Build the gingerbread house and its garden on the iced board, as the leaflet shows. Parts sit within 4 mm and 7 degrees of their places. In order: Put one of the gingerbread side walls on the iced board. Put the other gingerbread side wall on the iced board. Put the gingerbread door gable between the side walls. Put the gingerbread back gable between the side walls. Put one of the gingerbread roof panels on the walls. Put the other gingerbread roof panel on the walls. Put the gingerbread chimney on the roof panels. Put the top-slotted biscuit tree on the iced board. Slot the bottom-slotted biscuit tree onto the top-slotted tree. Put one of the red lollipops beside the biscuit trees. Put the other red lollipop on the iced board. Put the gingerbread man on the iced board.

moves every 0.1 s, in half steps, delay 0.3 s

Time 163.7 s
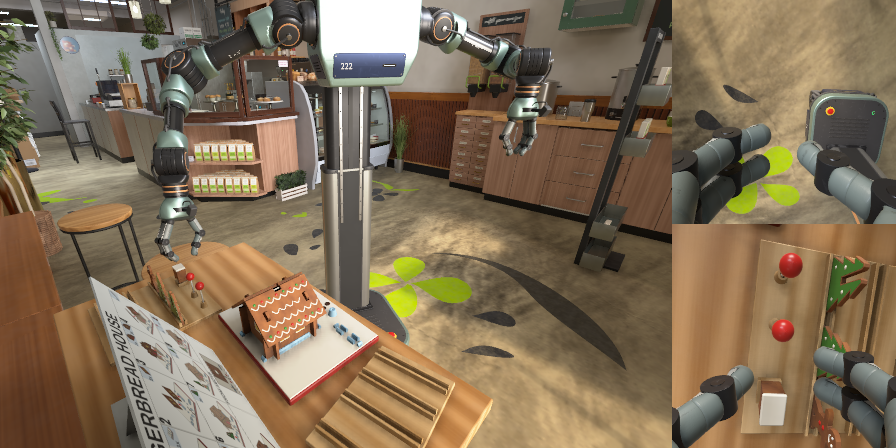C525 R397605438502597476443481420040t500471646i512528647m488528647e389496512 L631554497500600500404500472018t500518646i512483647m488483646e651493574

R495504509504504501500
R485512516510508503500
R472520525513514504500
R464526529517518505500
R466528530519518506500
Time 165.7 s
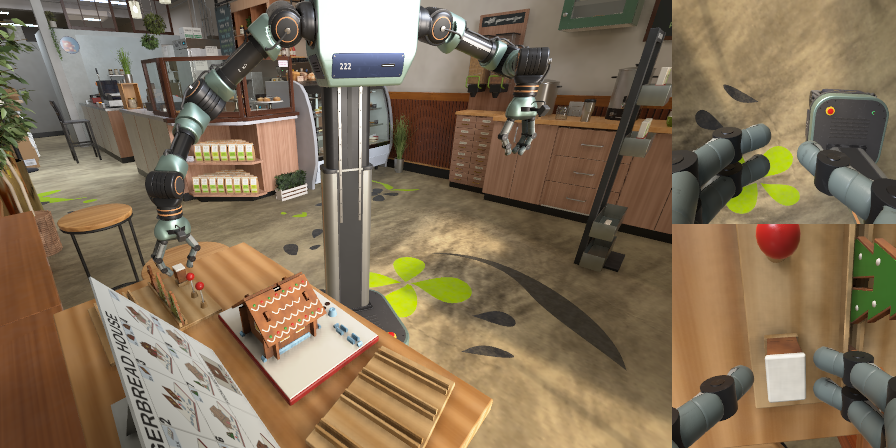C525 R387621446494600495429492430040t500471646i512528647m488528647e401517513 L631554497500600500404500472018t500518646i512483647m488483646e650493574

R501498502
Rt500505500i500495500m500495500
Rt500506500
Ri500495500m500495500
Rt500506500i500495500m500495500
Rt500506500i500495500m500495500
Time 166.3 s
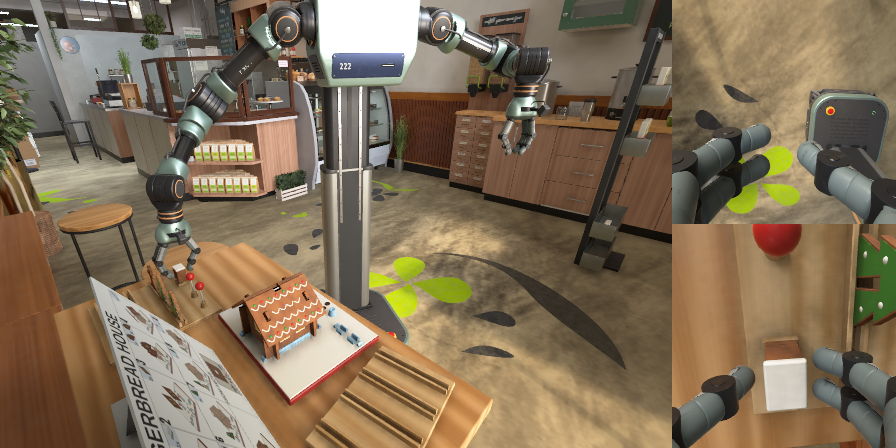C525 R387622446494600495429492430033t500474646i512525647m488525647e401518513 L631554497500600500404500472018t500518646i512483647m488483646e650493574

Rt500506500i500495500m500495500
Rt500506500i500495500m500495500
Rt500501500i500499500m500499500
Rt500506497i500496498m500496498
Rt500511495i500492497m500492497
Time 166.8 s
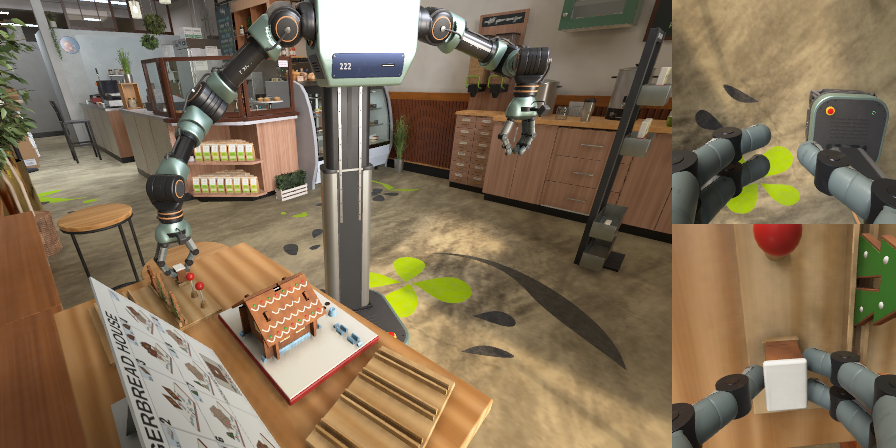C525 R387622446494600495429492430021t500481646i512519647m488519647e401518513 L631554497500600500404500472018t500518646i512483647m488483646e650493574

R499494502t500514494i500489496m500489496
R500476500
R502454501
R516436494
R536428485499502502500
R558430473501502502500
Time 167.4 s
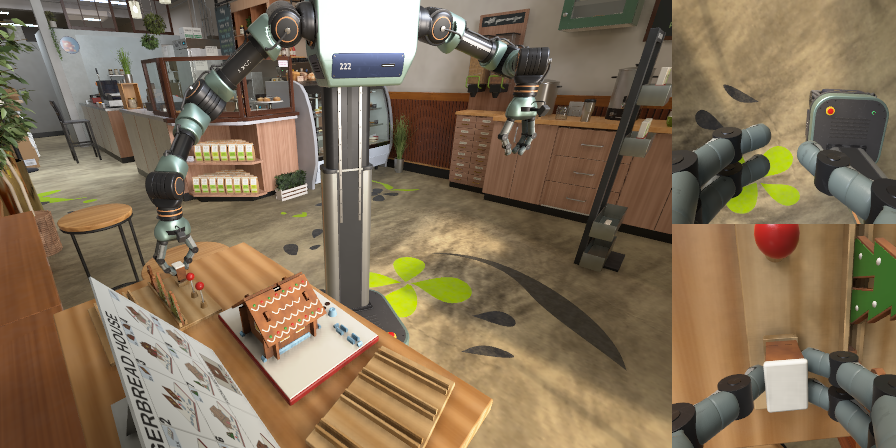C525 R387617446494600495429492430019t500482645i512519646m488518646e398513514 L631554497500600500404500472018t500518646i512483647m488483646e650493574

R575436464
R583446458
R587452452500502500500
R590460449
R585464450
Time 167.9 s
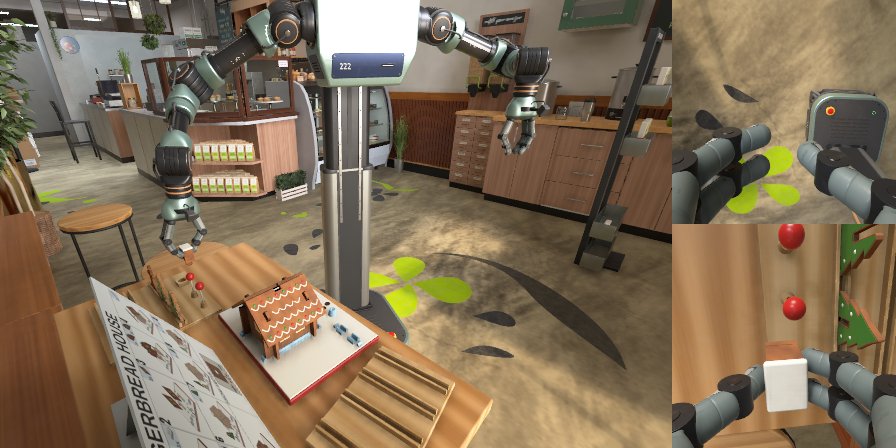C525 R402601438493600495429491430019t500482645i512519646m488518646e393506510 L631554497500600500404500472018t500518646i512483647m488483646e650493574

R589466447502500501500
R587470444502502501500
R588474442
R586476442
R586478440
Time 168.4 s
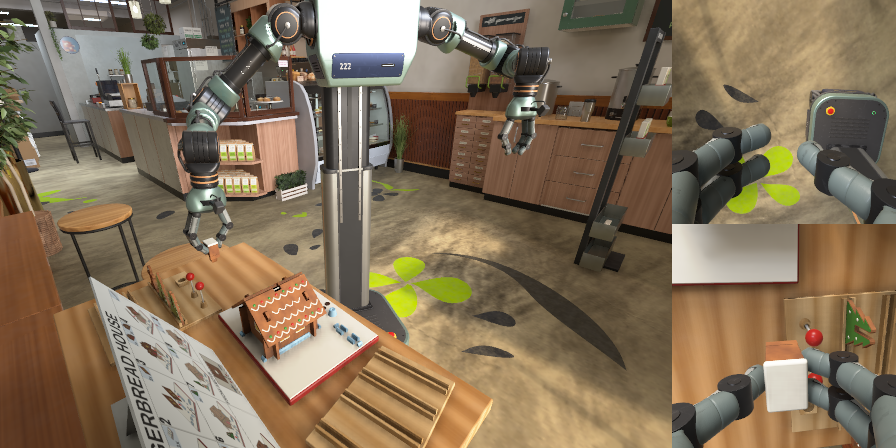C525 R426591424492600496428492432019t500482645i512519646m488518646e410525502 L631554497500600500404500472018t500518646i512483647m488483646e651493574

R584480441498502499500
R586482440
R587484438
R581488443
R573494449498502499500
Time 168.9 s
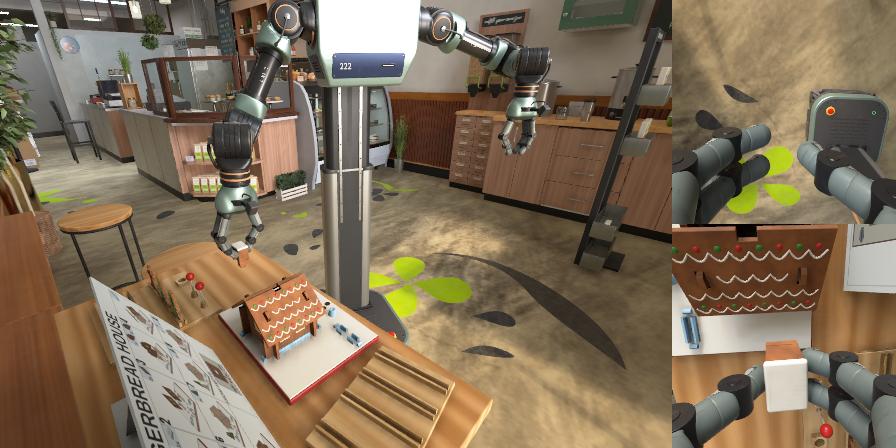C525 R450586407493600496427492432019t500482645i512519646m488518646e437535487 L631554497500600500404500472018t500518646i512483647m488483646e651493574

R550506465499502498500
R529512479
R510510493
hold
hold
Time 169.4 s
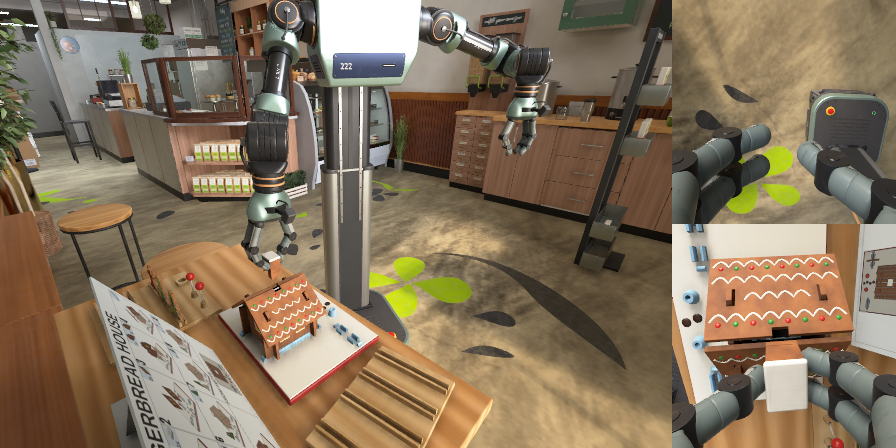C525 R466586395494600496426493433019t500482645i512519646m488518646e455533476 L631554497500600500404500472018t500518646i512483647m488483646e651493574

R497498503498500499500
hold
hold
hold
hold
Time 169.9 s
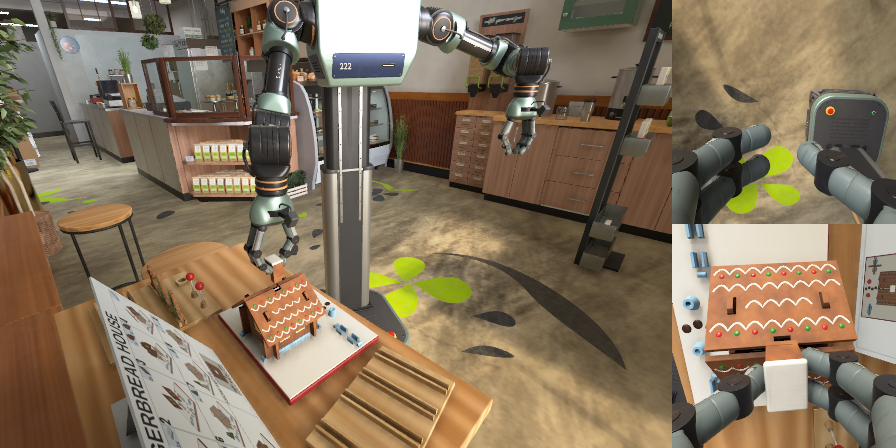C525 R466587395494600495426492433019t500482645i512519646m488518646e455533476 L631554497500600500404500472018t500518646i512483647m488483646e651493574

hold
R496498501
hold
R498498501
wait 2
R497508503
R497520503502502499500
R498524501
R500524500
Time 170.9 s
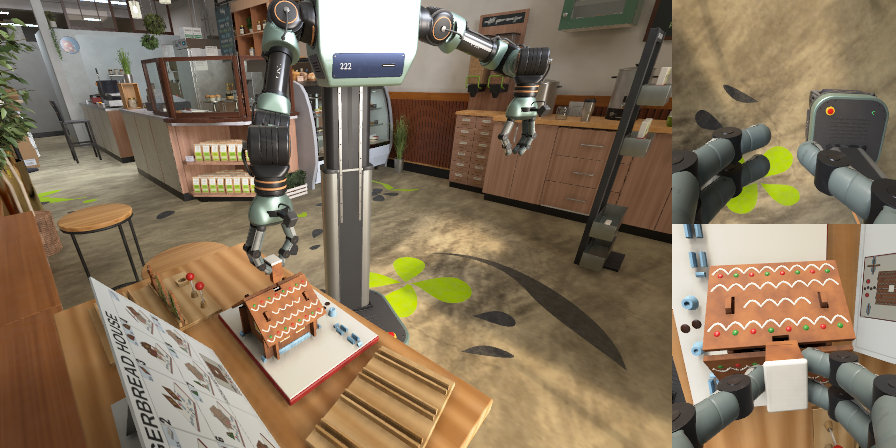C525 R466588395494600495426492433019t500482645i512519646m488518646e455533476 L631554497500600500404500472018t500518646i512483647m488483646e651493574

R499524502
R499522502
R499512504
hold
hold
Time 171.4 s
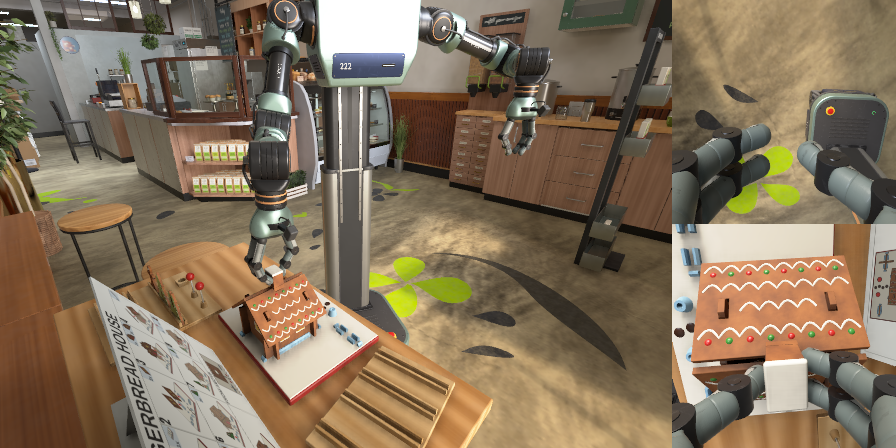C525 R466595395494600497425493434019t500482645i512519646m488518646e456533476 L631554497500600500404500472018t500518646i512483647m488483646e651493574

Rt500506498i500495498m500495498
Rt500501500i500500501m500499500
Rt500498500i500502500m500502500
Rt500497500i500503500m500503500
R498500501t500496500i500504500m500504500
Rt500492500i500508500m500507500
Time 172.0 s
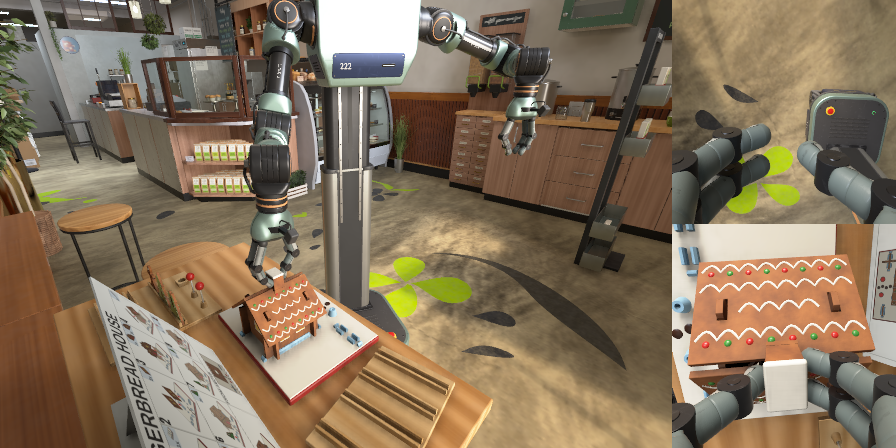C525 R466595395494600496425493434021t500481646i512519647m488519647e456533476 L631554497500600500404500472018t500518646i512483647m488483646e651493574

Rt500492500i500506500
Rm500505500
Ri500502500
hold
R499486502
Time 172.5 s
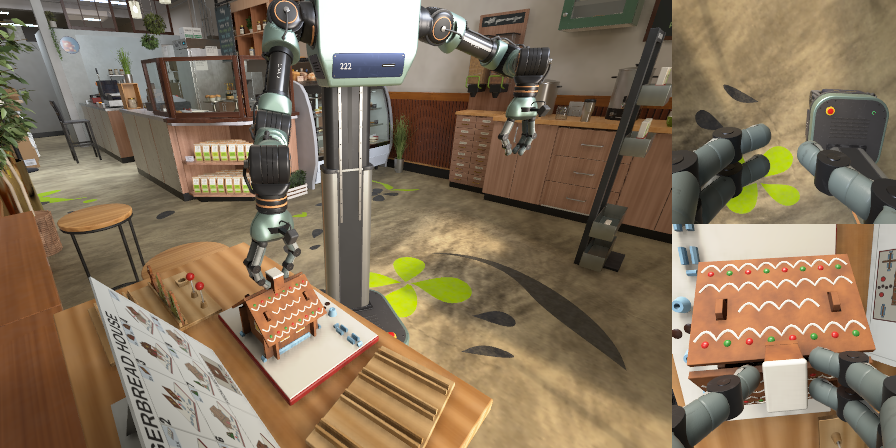C525 R466595395494600496425493434037t500473646i512527647m488526647e456533476 L631554497500600500404500472018t500518646i512483647m488483646e651493574

R499466502
R492454506498500499500
R479456515497498497500
R453468524495498494500
R424480532496498493500
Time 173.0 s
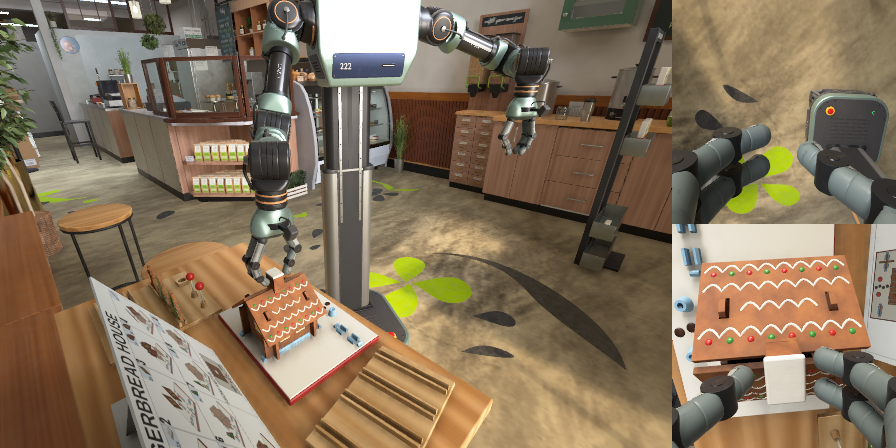C525 R466591395494600496425493434040t500471645i512528647m488528647e455533476 L631554497500600500404500472018t500518646i512483647m488483646e651493574

R402496536496498493500
R394512536496498493500
R395524530495498494500
R397532526493498494500
R400538523493498494500
